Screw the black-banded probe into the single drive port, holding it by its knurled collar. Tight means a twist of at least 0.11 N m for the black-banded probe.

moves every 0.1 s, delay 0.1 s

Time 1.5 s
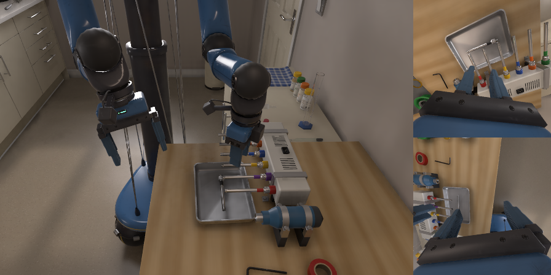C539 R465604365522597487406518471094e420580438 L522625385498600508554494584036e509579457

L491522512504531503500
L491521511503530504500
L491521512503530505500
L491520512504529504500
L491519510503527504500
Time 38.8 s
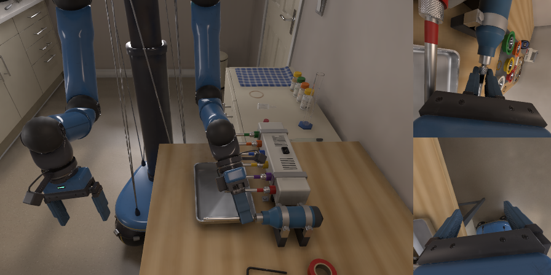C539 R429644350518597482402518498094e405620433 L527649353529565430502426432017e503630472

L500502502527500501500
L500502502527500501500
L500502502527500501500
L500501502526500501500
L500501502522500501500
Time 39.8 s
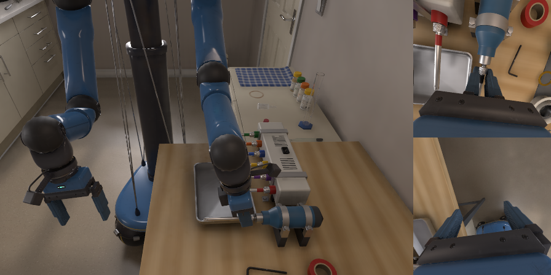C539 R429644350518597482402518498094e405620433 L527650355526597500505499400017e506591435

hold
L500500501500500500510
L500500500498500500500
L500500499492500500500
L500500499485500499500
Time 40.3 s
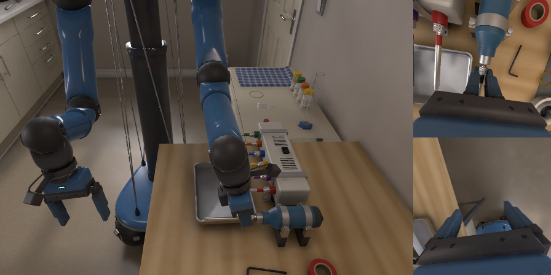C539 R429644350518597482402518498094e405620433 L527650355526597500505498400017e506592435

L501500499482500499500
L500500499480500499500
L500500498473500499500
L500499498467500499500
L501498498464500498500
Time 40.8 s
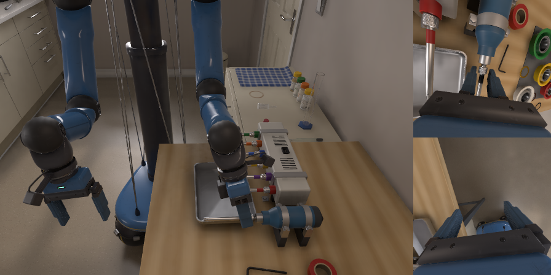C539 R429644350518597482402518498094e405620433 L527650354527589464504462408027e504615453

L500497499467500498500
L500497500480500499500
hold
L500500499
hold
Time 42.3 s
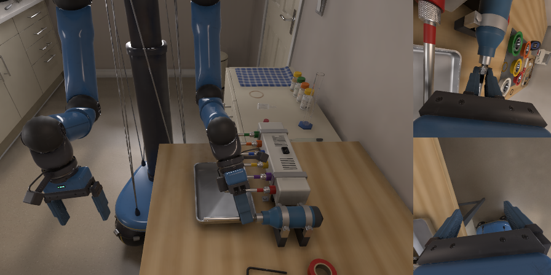C539 R429644350518597482402518498094e405620433 L528649354528577442503439421017e504625465

L500502501527500501500
L500502501525501501500
L500502501522501501500
L500502501519500501500
L500501501516500500500
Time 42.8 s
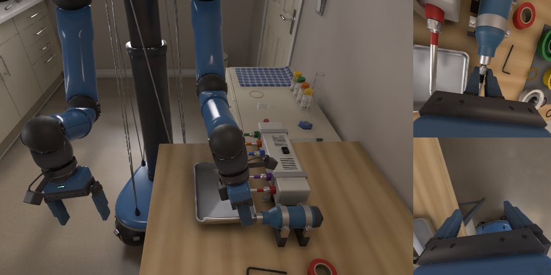C539 R429644350518597482402518498094e405620433 L528649355526595485504484401017e505603442

L500501501510501500500
hold
hold
L500501500500500500500
hold
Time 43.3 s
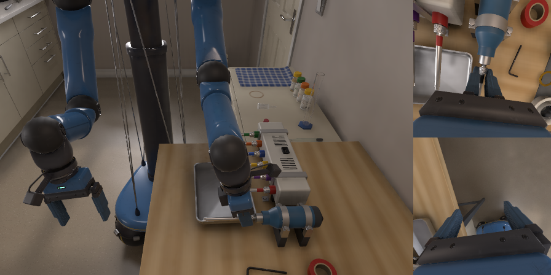C539 R429644350518597482402518498094e405620433 L528649355526597501504500400017e506591434

hold
L500501500499500500510
L500501500498500500500
L500501499492500500500
L500501499485500500500
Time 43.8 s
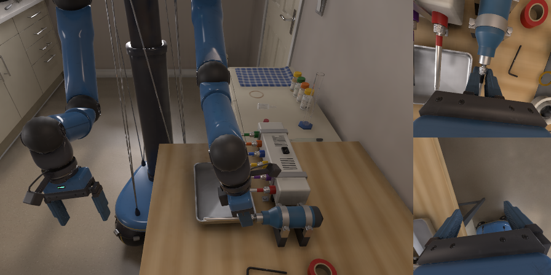C539 R429644350518597482402518498094e405620433 L528650355526597500504499400019e506592435

L501499500482500499500
L501498499481500499500
L500499498474500499500
L500499497467500498500
L500498498465500498500
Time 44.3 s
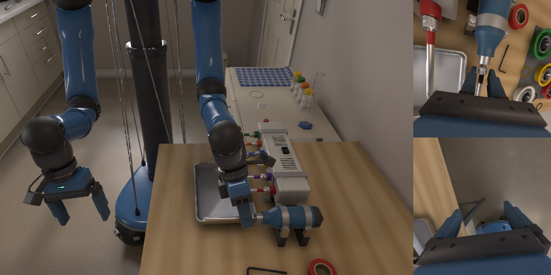C539 R429644350518597482402518498094e405620433 L528650354527590466504463407027e505615452

L500497499466500498500
L500497500478500499500
hold
hold
hold
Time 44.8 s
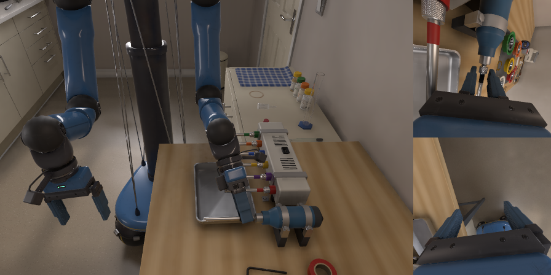C539 R429644350518597482402518498094e405620433 L528649354529565430503426432027e503630472

hold
hold
L500499501500500500473
hold
hold
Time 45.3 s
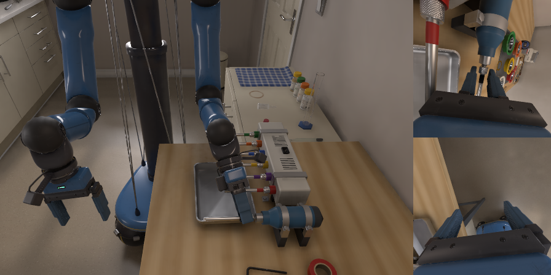C539 R429644350518597482402518498094e405620433 L528649354529565430503426432027e503630472

L500500499501500500500
L500501500511500500500
L500502501522500501500
L500502501526500501500
L500502501527500501500
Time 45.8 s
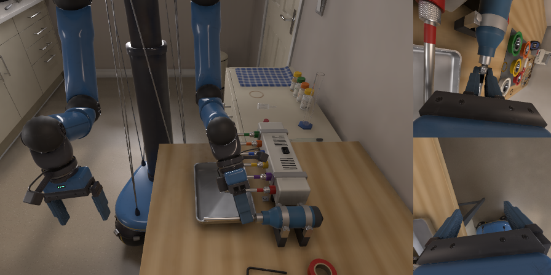C539 R429644350518597482402518498094e405620433 L528649354528576442503439421017e504625465

L500502501527500501500
L500502501526500501500
L500502501522500501500
L500502501518501501500
L500501501516501501500
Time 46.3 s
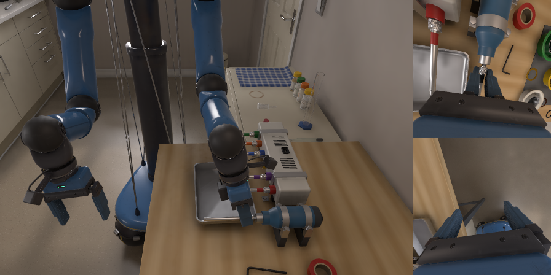C539 R429644350518597482402518498094e405620433 L528649355527595485505484401017e505603442

L500501501511500500500
hold
hold
hold
L500501500499500500510
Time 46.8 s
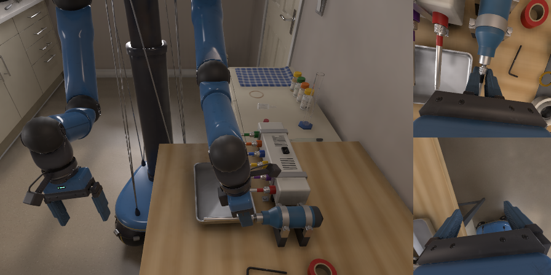C539 R429644350518597482402518498094e405620433 L528649355526597501504500400017e505590434

L500501500498500500500
L500501499492500500500
L501500498485500499500
L501500499482500499500
L501499499481500499500
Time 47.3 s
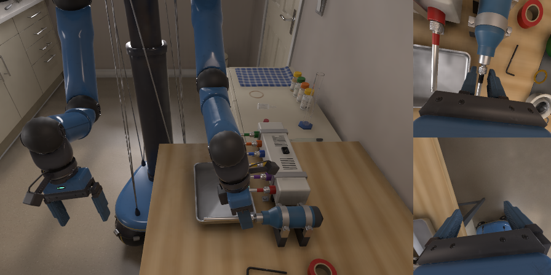C539 R429644350518597482402518498094e405620433 L527650354526596490504488401027e505601440

L501499499474500499500
L500499498467500499500
L500498498465500498500
L500497498466500498500
L500497500479500499500
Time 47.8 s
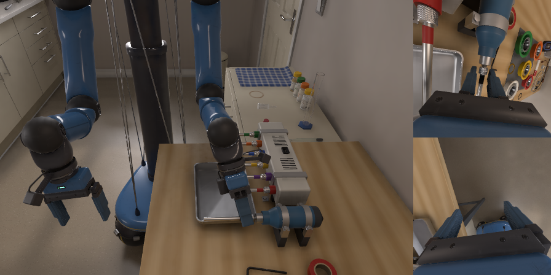C539 R429644350518597482402518498094e405620433 L528650354528577443504440420027e504625464

L500498500492500500500
hold
hold
hold
hold
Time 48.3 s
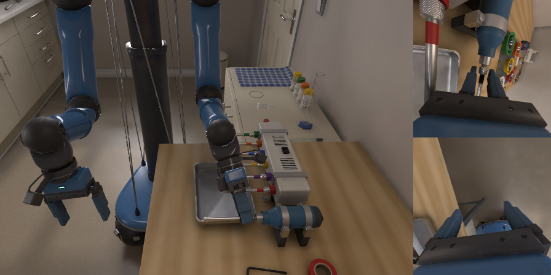C539 R429644350518597482402518498094e405620433 L528649353529565430503426433027e503630472

L500499501500500499473
hold
L499500500501501500500
L500500500503501500500
L501501500511500501500
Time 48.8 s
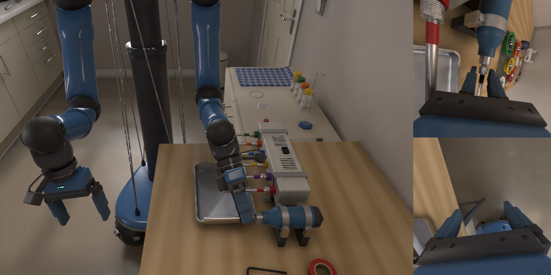C539 R429644350518597482402518498094e405620433 L528649354529565430502426432026e503630472

L501502501521499501500
L500502501526500501500
L500502502527500501500
L500502502527500501500
L501501502526501501500
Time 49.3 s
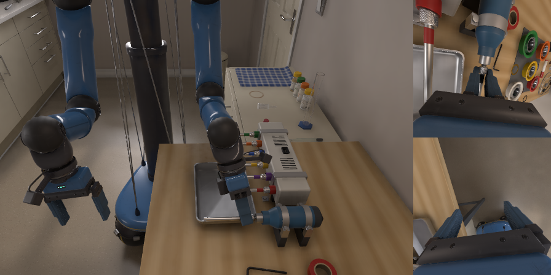C539 R429644350518597482402518497094e405620433 L528649354528587459504457410017e504618455

L501501502522501501500
L501501501519500500500
L500501501516500500500
L500500501510500500500
hold
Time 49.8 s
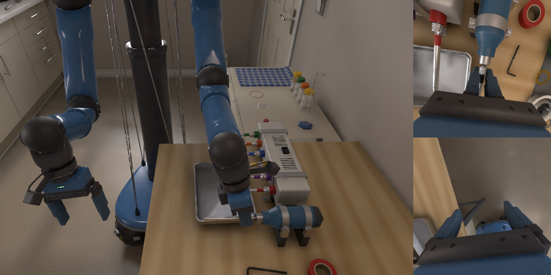C539 R429644350518597482402518498094e405620433 L528650355526597498504497400017e506593436

hold
hold
L501500501500500500510
L500500500498500500500
L500500499492500500500
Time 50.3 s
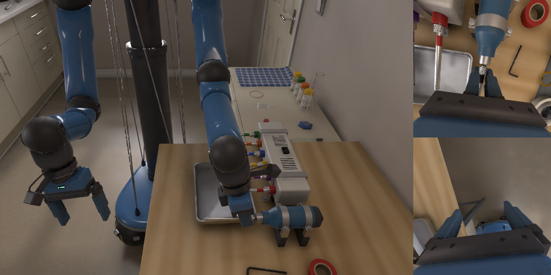C539 R429644350518597482402518498094e405620433 L528650355526597501504500400017e506590434

L500500499485500500500
L501500500483500499500
L501499499481500499500
L500499498474500499500
L500500498467500498500
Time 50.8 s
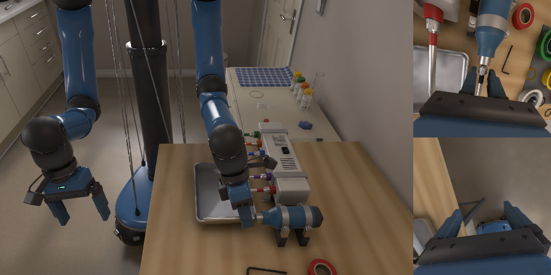C539 R429644350518597482402518498094e405620433 L528650354527593476504474403027e505609447

L500499498465500498500
L500497498467500498500
L499497499479501499500
L499498500492501500500
L500499499498500500500
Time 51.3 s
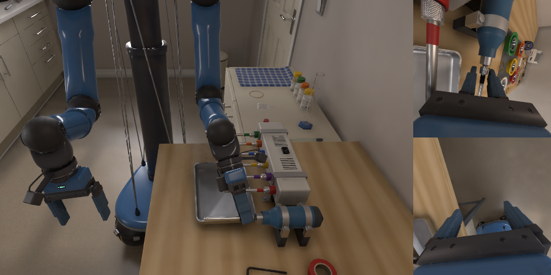C539 R429644350518597482402518498094e405620433 L528649354529567431502428431027e503629471

hold
L500500500500500500473
hold
L500500501499499500500
L500500500
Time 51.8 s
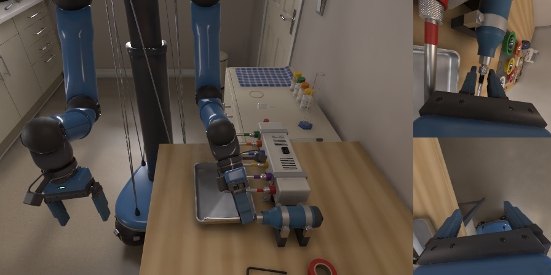C539 R429644350518597482402518498094e405620433 L528649353529565430503427432027e503629472

L500500500502500500500
L500501500512500500500
L500502501522500501500
L500502501526500501500
L500502501527500501500
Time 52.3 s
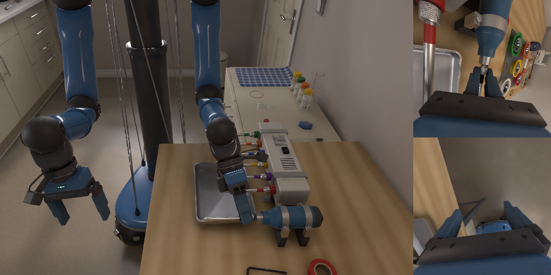C539 R429644350518597482402518498094e405620433 L528649354529576442504439421017e504625464

L500502501527501501500
L500502501526501501500
L500501501522500501500
L500501500518500501500
L500501500516500501500
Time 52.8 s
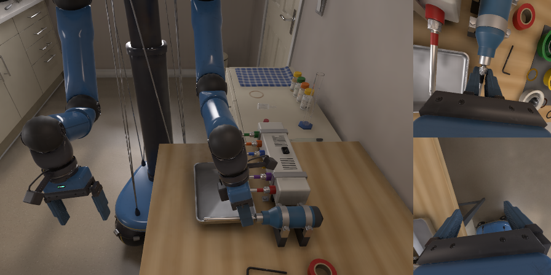C539 R429644350518597482402518498094e405620433 L528650355527595485505484401017e505603442

L500500500510501500500
L500500500504501500500
hold
hold
L500501499499500500510
